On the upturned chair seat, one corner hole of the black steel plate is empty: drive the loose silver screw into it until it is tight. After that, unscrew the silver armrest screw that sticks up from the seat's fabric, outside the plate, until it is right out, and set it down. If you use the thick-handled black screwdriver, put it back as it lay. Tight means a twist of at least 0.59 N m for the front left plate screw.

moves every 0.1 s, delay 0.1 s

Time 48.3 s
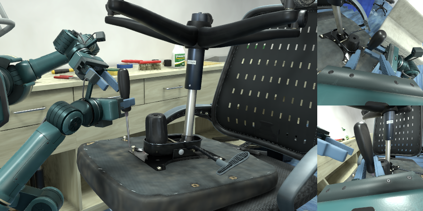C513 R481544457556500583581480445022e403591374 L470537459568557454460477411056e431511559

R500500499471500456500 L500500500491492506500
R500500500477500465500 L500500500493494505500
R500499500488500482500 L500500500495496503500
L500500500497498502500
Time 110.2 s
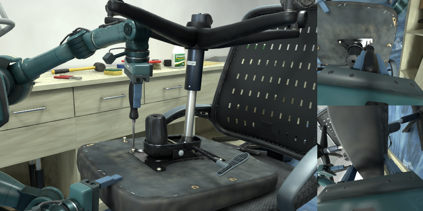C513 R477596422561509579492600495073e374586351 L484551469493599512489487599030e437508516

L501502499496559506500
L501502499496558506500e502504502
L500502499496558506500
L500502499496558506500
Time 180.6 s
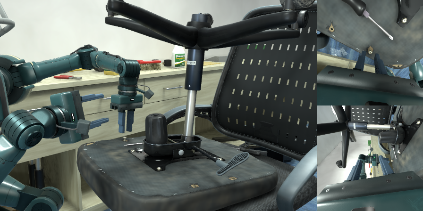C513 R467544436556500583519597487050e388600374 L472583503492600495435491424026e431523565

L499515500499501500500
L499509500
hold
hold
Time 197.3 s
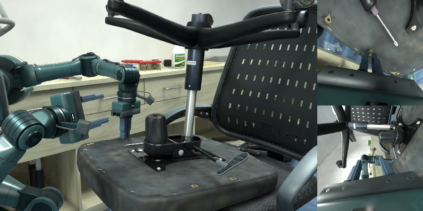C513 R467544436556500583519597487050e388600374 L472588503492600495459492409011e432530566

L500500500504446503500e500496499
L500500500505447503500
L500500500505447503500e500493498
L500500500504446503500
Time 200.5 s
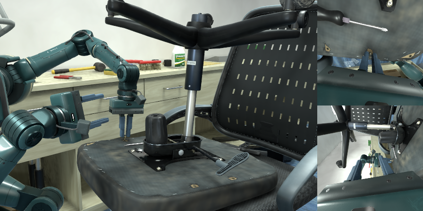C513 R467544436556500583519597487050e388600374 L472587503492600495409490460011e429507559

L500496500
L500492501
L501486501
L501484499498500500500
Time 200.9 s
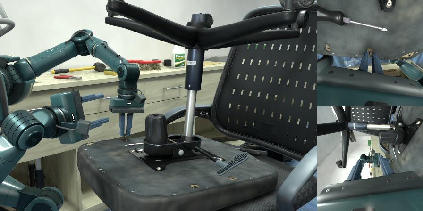C513 R467544436556500583519597487050e388600374 L472585503492600495409490460011e429507559

L497485493491502498500
L492491488483505496500
R500500500 L490497485478506495500
L489502483477506495500
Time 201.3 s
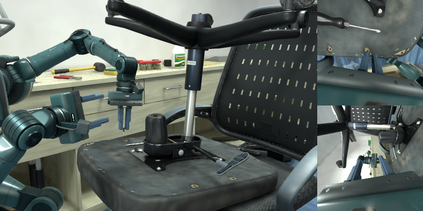C513 R467544436556500583519597488050e388600374 L470579500495598479407488466011e424509568

L488503483477506495500
L488503483477506495500e486523527
L487503483476506495500e486525525
L487503483476506495500
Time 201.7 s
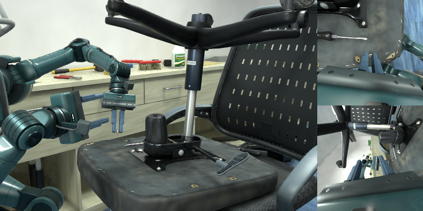C513 R467544436556500583519597487050e388600374 L466580494498588452404486477011e420517577

L487502484476506495500
L488502485477506495500
L489501486479506495500
L490501488482505495500
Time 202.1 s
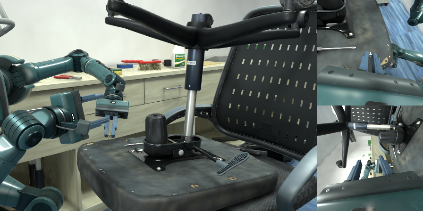C513 R467544436556500583519597487050e388600374 L461581487499566425401487491011e415529585

L492500491486503497500
L495500494490502498500
L497500497
hold
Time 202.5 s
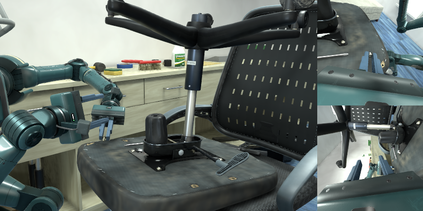C513 R467544436556500583519597487050e388600374 L457581483497549413400492499011e413539588

hold
hold
L500504499499500500500
L499508499
L499510498499500500500
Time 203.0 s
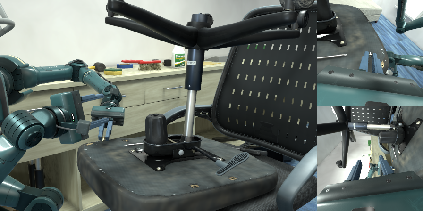C513 R467544436556500583519597487050e388600374 L457582482497548412400492499011e413540588

L499509498499501500519
hold
hold
hold
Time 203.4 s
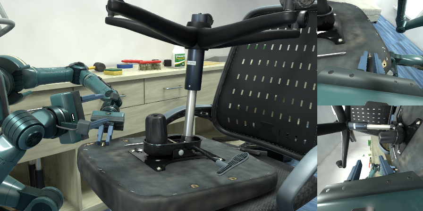C513 R467544436556500583519597487050e388600374 L457585482496547412400492500026e413541587

hold
hold
hold
hold
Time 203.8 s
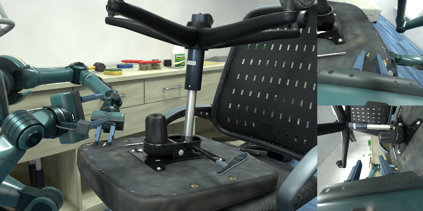C513 R467544436556500583519597487050e388600374 L457585482496547412400492500030e413541587

L500492504
L501483507500499500500
L503474511502497500500
L504468513504495501530e488480508
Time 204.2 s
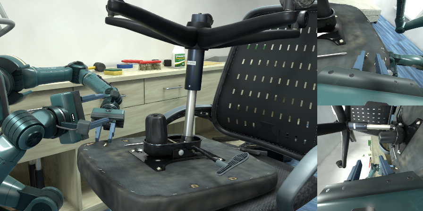C513 R467544436556500583519597487050e388600374 L457582483497547412400492499030e412540589

L504465515506492502500e486476508
L505466515508489502500e486475506
L505469514509488502500
L505469514510488502500
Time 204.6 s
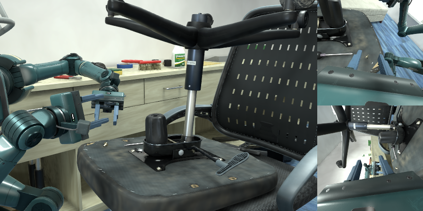C513 R468545436556500583519597488050e388600374 L459567490507556417402490485057e405529592

L504473512509489503500
L504477510507490503500
L503483508505493502500
L502488506504495501500
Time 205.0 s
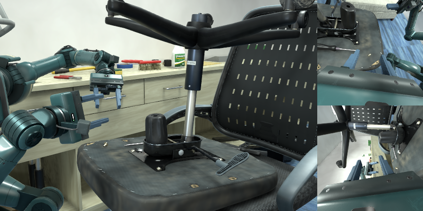C513 R467544436556500583519597488050e388600374 L460557495516565425405490470060e402524593

L501494503
L500497501501499500500
L500500500
hold
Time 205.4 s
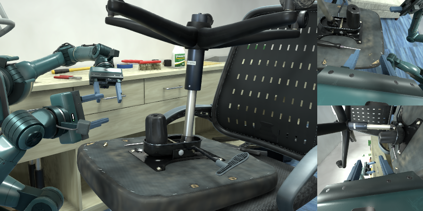C513 R467544436556500583519597487050e388600374 L461554496519568429407490465060e402522592

hold
hold
hold
hold
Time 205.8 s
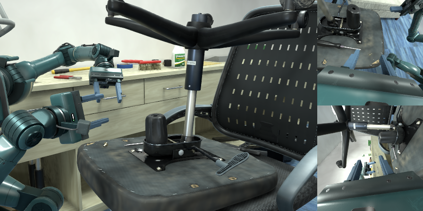C513 R467544436556500583519597487050e388600374 L461554496519568429407490465060e402522592

hold
hold
hold
hold
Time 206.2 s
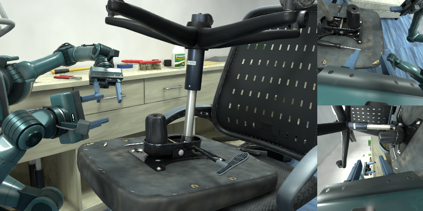C513 R467544436556500583519597487050e388600374 L461554496519568429407490465060e402522592

done
